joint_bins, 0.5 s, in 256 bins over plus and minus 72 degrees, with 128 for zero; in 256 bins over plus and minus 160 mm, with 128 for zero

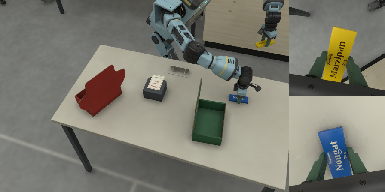R joints 115 34 -109 61 -82 71 1, 631 -310 13, 0 0 -100, 43 -90 0, 44. L joints 126 32 -116 92 -82 69 -66, 540 182 50, -1 0 -100, -85 53 1, 42. Torso joints 404. Base. Camera 979 -1426 1445, -45 43 -78, 76 65 -7

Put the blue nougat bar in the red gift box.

131 130 129 132 128 131 130 98 129 123 130 130 129 129 145 90 128 128 128 128
